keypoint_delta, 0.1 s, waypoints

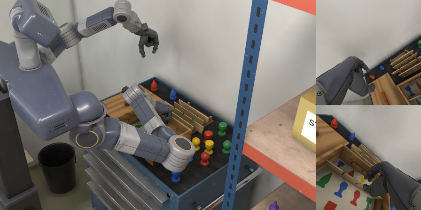R 13 1014 1282, 10 100 0, 75 -7 65, 13, tips 15 33 124, 23 61 126, 7 61 125, -10 40 66, -21 39 59. L -36 792 1478, 0 100 0, -76 0 -65, 24, tips 15 -20 124, 15 -74 125, 6 -43 74, -10 -40 66, -22 -39 60. Base. Camera 1090, 0 58 81, 100 0 0

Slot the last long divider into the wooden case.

R527478520502499503496500497t500500500i500500500m500500500r500500500l500500500 L500500500496500498503500504t500500501i500500500m500500499r500500500l501500500 B500500500
